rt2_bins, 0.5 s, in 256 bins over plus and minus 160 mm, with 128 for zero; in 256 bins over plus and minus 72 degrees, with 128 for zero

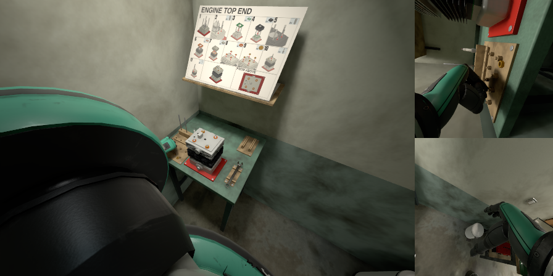R 377 -440 493, 0 0 -100, 100 0 0, 96, tips 15 -12 123, 21 106 124, 4 106 125, -13 107 122, -28 104 102. L 302 587 19, 28 61 -74, -96 23 -17, 0, tips 21 -44 80, 17 -49 125, 6 -44 74, -10 -40 67, -23 -39 60. Base. Head 43 45. Camera 63 55 640, 51 48 -71, 68 -73 -1

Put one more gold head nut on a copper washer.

0 128 128 128 128 128 128 0 128 128 128 128 128 128 128 128 128 128 128 128 128 128 128 128 115 128 128 128 128 255 128 128 128 128 128 128 128 128 128 128 128 128 128 128 128 128 128 128 128 128
